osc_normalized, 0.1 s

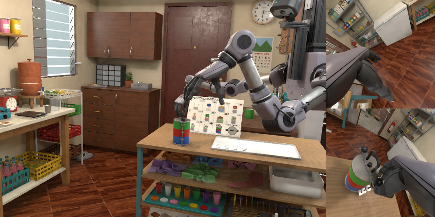R 589 -578 967, 0 0 -100, 76 65 0, 28, tips 15 25 124, 22 69 125, 5 68 125, -11 40 66, -27 38 59. L 592 425 1214, 0 0 -100, -100 0 0, 96, tips 15 12 123, 26 -105 124, 5 -106 125, -16 -106 122, -40 -102 103. Base. Camera 742 1395 1357, -1 -98 -18, -100 1 4

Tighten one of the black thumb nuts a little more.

[0.000, 0.000, 0.000, 0.000, 0.000, 0.000, 0.60, 0.000, 0.013, 0.000, 0.006, 0.013, 0.000, 0.000, -0.013, 0.000, 0.000, 0.000, 0.000, 0.000, 0.000, 0.000, 0.000, 0.000, 0.000, 0.000, 0.000, 0.000, -1.00, 0.000, 0.000, 0.000, 0.000, 0.000, 0.000, 0.000, 0.000, 0.000, 0.000, 0.000, 0.000, 0.000, 0.000, 0.000, 0.000, 0.000, 0.000]
